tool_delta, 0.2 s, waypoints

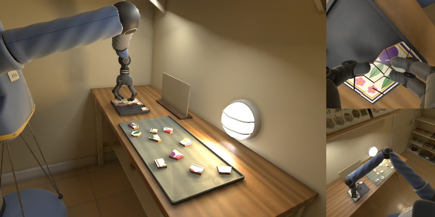R -219 472 1291, 1 100 1, -93 1 37, 36, tips 0 -31 159, 15 28 160, -15 28 161. Base. Camera 519, 3 37 93, 100 -7 0

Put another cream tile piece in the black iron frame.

R526465483500500514501t500500500i500501500m500501500 B500500500
